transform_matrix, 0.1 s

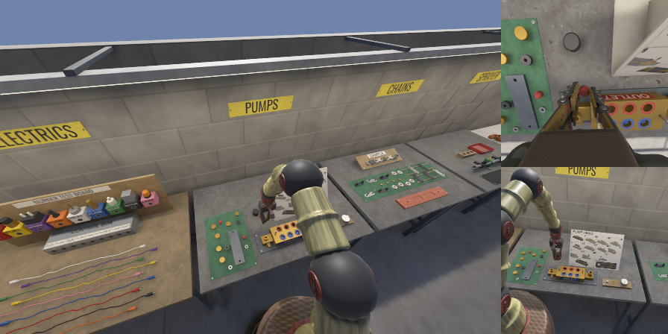R 599 140 101, 0 1 -100, 35 -94 0, 22. Base. Camera 63 200 1058, 72 5 -69, 7 -100 0
matrix: 0.938 0.347 0.004 0.599 0.347 -0.938 0.007 0.140 0.006 -0.005 -1.000 0.101; gripper: 0.022
base: 0.000 0.000 0.000

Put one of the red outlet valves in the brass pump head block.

matrix: 0.938 0.348 0.004 0.598 0.348 -0.938 -0.001 0.082 0.003 0.002 -1.000 0.108; gripper: 0.017
